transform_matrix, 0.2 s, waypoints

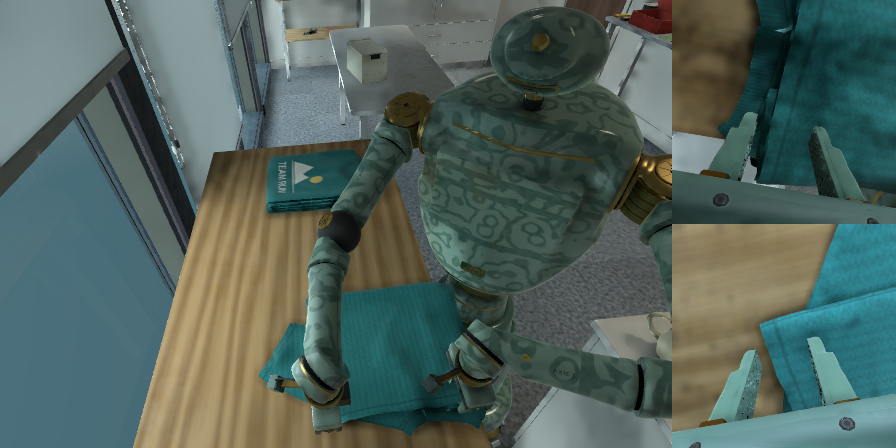R 592 -105 836, -6 -5 -100, -73 -68 8, 42. L 407 89 837, -6 -5 -100, -73 -68 8, 47. Base. Camera 803 113 1617, -57 -46 -68, -59 80 -4
right matrix: 0.682 -0.729 -0.059 0.592 -0.731 -0.680 -0.052 -0.105 -0.002 0.079 -0.997 0.836; gripper: 0.042
left matrix: 0.683 -0.728 -0.063 0.407 -0.730 -0.681 -0.049 0.089 -0.007 0.079 -0.997 0.837; gripper: 0.047
base: 0.000 0.000 0.000

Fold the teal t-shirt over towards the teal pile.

right matrix: 0.681 -0.729 -0.064 0.594 -0.732 -0.679 -0.064 -0.106 0.003 0.090 -0.996 0.826
left matrix: 0.683 -0.727 -0.068 0.409 -0.730 -0.681 -0.057 0.088 -0.005 0.088 -0.996 0.828
